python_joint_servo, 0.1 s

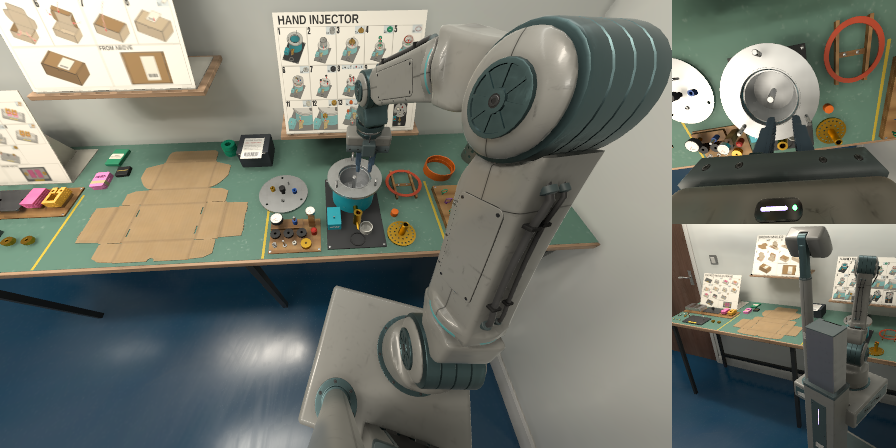R joints -14 20 16 102 -6 59 19, 489 217 164, 0 0 -100, 23 -97 0, 23. Torso joints 464. Base. Camera -10 169 635, 51 14 -85, 26 -97 0
arm.servo_j([-0.247, 0.344, 0.273, 1.777, -0.105, 1.034, 0.327])
arm.gripper.move(0.023)
torso.move(0.464)
base.move(0.000, 0.000, 0.000)

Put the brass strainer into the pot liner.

arm.servo_j([-0.170, 0.250, 0.259, 1.952, -0.078, 0.949, 0.236])
arm.gripper.move(0.029)
